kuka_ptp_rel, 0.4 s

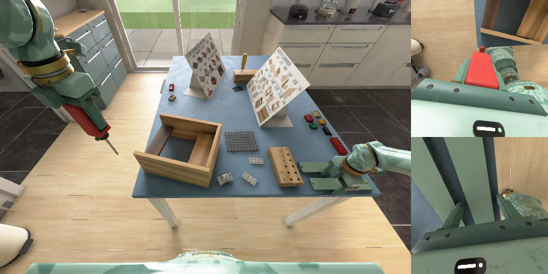R joints 75 68 -113 76 -103 56 -96, 394 -517 15, -1 -1 -100, -100 -1 1, 76. L joints 118 61 -100 117 143 -116 78, 403 279 365, 1 0 -100, -28 -96 -1, 42. Torso joints 378. Base. Head 0 50. Camera 130 0 631, 64 0 -77, 0 -100 0

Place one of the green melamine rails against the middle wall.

R: PTP_REL {A1 0.03, A2 -0.07, A3 0.07, A4 -0.10, A5 0.02, A6 0.18, A7 0.37}
R: GRIP(35.7)
L: GRIP(31.8)
